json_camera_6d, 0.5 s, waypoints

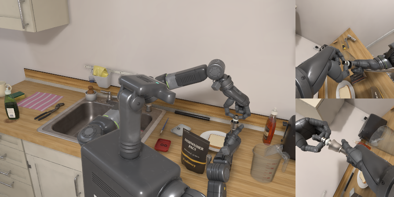R 337 131 1147, -18 -67 72, 98 -11 14, 0, tips 64 96 79, 23 43 57, 5 43 52, -12 41 46, -28 38 49. L 361 83 1071, 1 89 46, -93 -16 33, 4, tips 19 -33 106, 18 -60 108, 6 -44 69, -10 -41 62, -22 -40 56. Base. Camera 865, 2 -90 -45
{"right": {"position": [0.337, 0.131, 1.147], "rotation": [0.014, -0.737, -0.676, 0.984, -0.111, 0.142], "gripper": 0.000, "thumb": [0.064, 0.096, 0.079], "index": [0.023, 0.043, 0.057], "middle": [0.005, 0.043, 0.052], "ring": [-0.012, 0.041, 0.046], "little": [-0.028, 0.038, 0.049]}, "left": {"position": [0.361, 0.083, 1.071], "rotation": [-0.369, 0.427, -0.826, -0.929, -0.163, 0.331], "gripper": 0.004, "thumb": [0.019, -0.033, 0.106], "index": [0.018, -0.060, 0.108], "middle": [0.006, -0.044, 0.069], "ring": [-0.010, -0.041, 0.062], "little": [-0.022, -0.040, 0.056]}, "base": [0.000, 0.000, 0.000]}

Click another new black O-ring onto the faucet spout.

{"right": {"position": [0.338, 0.132, 1.149], "rotation": [0.014, -0.749, -0.663, 0.984, -0.109, 0.143], "gripper": 0.000, "thumb": [0.065, 0.095, 0.079], "index": [0.023, 0.045, 0.056], "middle": [0.005, 0.045, 0.052], "ring": [-0.012, 0.043, 0.046], "little": [-0.028, 0.040, 0.048]}, "left": {"position": [0.361, 0.084, 1.073], "rotation": [-0.340, 0.429, -0.837, -0.940, -0.149, 0.306], "gripper": 0.000, "thumb": [0.018, -0.036, 0.105], "index": [0.019, -0.055, 0.106], "middle": [0.007, -0.045, 0.065], "ring": [-0.010, -0.042, 0.058], "little": [-0.021, -0.041, 0.054]}, "base": [0.000, 0.000, 0.000]}
